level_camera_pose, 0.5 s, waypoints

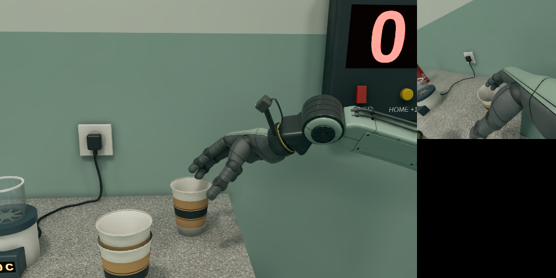R -3 301 776, -70 69 -19, -25 0 97, 108, tips 20 -7 149, 30 119 150, 8 120 150, -13 48 80. Camera 447, 0 27 96, 100 -1 0
R499575444430569481475500597108t500500500i500500500m500500500r500500500

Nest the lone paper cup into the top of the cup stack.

R497577456429569483477500597108i500501500
